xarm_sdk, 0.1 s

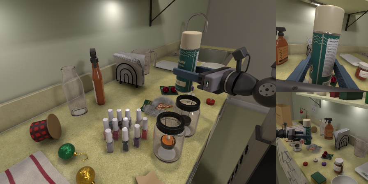R 144 -448 186, -44 -89 -11, -90 44 -1, 65. Camera 682 -297 388, -72 -49 -49, -56 83 -1
arm.set_servo_cartesian([144.4, -448.1, 185.9, -173.9, -83.5, -122.1])
arm.set_gripper_position(432)

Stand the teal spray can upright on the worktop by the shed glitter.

arm.set_servo_cartesian([132.1, -403.2, 178.1, -174.1, -83.8, -125.7])
arm.set_gripper_position(365)
